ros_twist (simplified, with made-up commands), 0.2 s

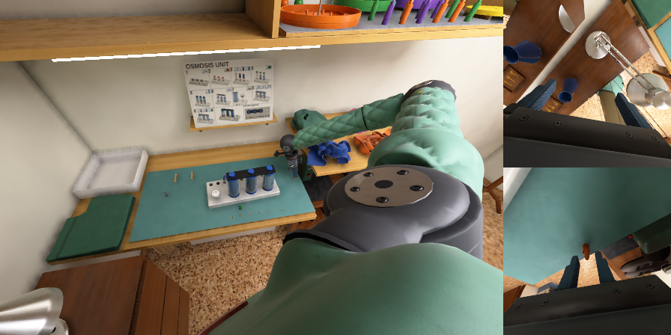R 466 -718 56, -27 -19 -95, 58 -81 0, 30. L 471 494 514, 0 0 -100, 0 -100 0, 110. Base. Head -43 46. Camera 117 -56 839, 50 -47 -73, -68 -73 0

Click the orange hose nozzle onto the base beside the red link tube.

right_twist: {linear: {x: -0.001, y: 0.003, z: -0.034}, angular: {x: 0.00, y: 0.00, z: 0.00}}
right_gripper: {position: 0.030}
left_twist: {linear: {x: 0.001, y: -0.002, z: 0.000}, angular: {x: 0.00, y: 0.00, z: 0.00}}
left_gripper: {position: 0.110}
cmd_vel: {linear: {x: 0.000, y: 0.000}, angular: {z: 0.00}}
head: {pan: 0.00, tilt: 0.00}
